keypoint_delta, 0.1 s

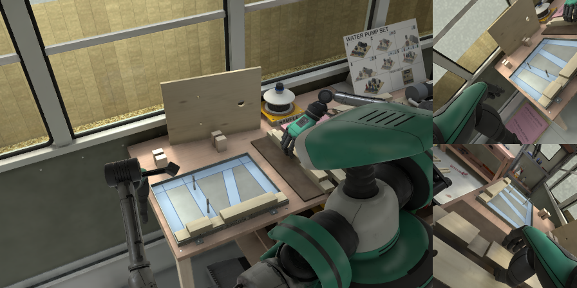R 247 901 1117, -2 100 0, -90 -2 -44, 47, tips 15 16 124, 21 78 126, 4 78 125, -13 79 122, -27 81 109. L -226 723 718, -1 100 0, 16 0 -99, 96, tips 15 12 123, 21 -106 124, 4 -106 125, -13 -107 122, -28 -104 102. Base. Camera 950, -3 60 80, 100 6 0

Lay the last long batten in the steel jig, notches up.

R500511500496500499504500502t500501500i500499500m500499500r500498500l500499500 L500500500 B500500500
